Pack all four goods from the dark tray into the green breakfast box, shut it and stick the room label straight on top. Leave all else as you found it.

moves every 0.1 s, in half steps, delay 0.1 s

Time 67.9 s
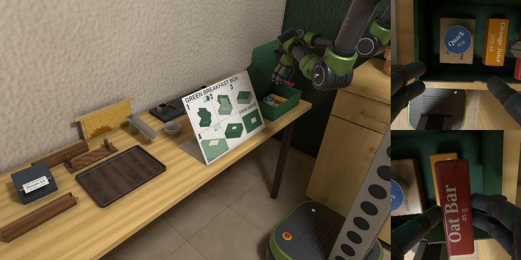C535 R620669609496600505571499570027t500479645i512522646m488523646e686597551 L605646581490598519578496563066t500543646i512459647m488459647e614599476

R494598492 L384428515512546488500
R500582496t500513496i500488496m500488496 L380430517512548488500
R502558496t500510497i500491497m500491497 L384432515512546488500
R502534496t500503499i500497499m500497499 L414448510510534492500
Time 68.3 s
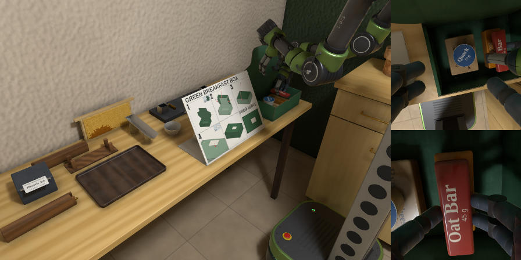C535 R618683608496600505571500570027t500479645i512522646m488523646e683596554 L590637584500597525589489545066t500543646i512459647m488459647e608597483

Rt500499500i500501500m500501500
Rt500498500i500502500m500502500
Rt500497500i500503500m500503500
Rt500496500i500504500m500504500
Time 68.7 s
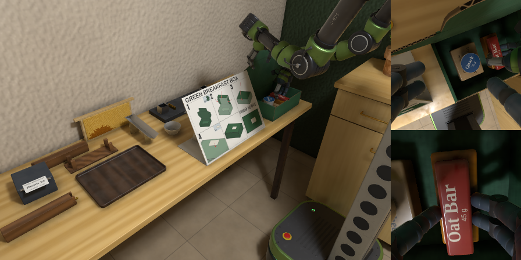C535 R618687607495600505571500570031t500476645i512525647m488525646e682595555 L579630585507595529594484530066t500543646i512459647m488459647e601594489

Rt500493500i500505500m500505500
L500500498
hold
hold
